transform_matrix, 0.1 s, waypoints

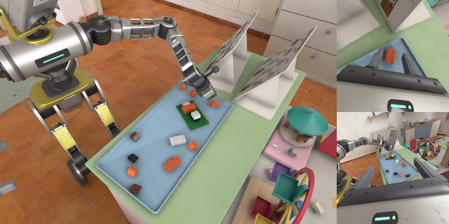R 456 -239 343, 11 98 -17, 99 -10 3, 110. L 475 530 64, 30 57 -76, 88 -47 0, 52. Base. Camera 856 -93 774, -49 42 -76, 65 76 0
right matrix: -0.011 0.994 0.105 0.456 0.168 -0.102 0.981 -0.239 0.986 0.029 -0.165 0.343; gripper: 0.110
left matrix: 0.357 0.884 0.303 0.475 0.676 -0.468 0.569 0.530 0.645 0.001 -0.764 0.064; gripper: 0.052
base: 0.000 0.000 0.000

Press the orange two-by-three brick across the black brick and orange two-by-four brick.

right matrix: -0.011 0.994 0.105 0.456 0.168 -0.102 0.981 -0.239 0.986 0.029 -0.166 0.342
left matrix: 0.358 0.883 0.304 0.474 0.675 -0.470 0.569 0.535 0.645 0.001 -0.764 0.054
